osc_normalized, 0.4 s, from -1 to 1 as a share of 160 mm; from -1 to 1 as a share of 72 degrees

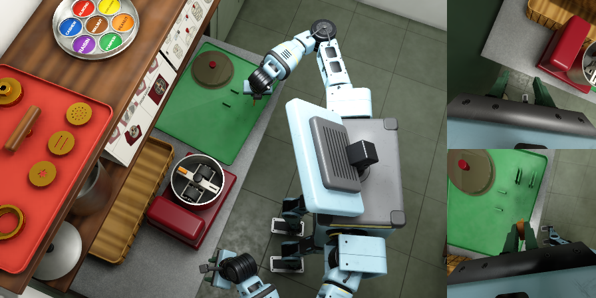R 308 -424 231, 1 -27 -96, -100 -6 1, 13. L 432 301 320, 43 -5 -90, -13 -99 -1, 50. Base. Camera 417 470 1797, 0 -38 -93, -100 -7 3

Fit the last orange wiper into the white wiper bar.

[0.199, 0.539, 0.113, 0.000, 0.002, 0.177, 1.00, 0.000, 0.000, 0.000, 0.000, 0.000, 0.000, 0.08, 0.000, 0.000, 0.000]
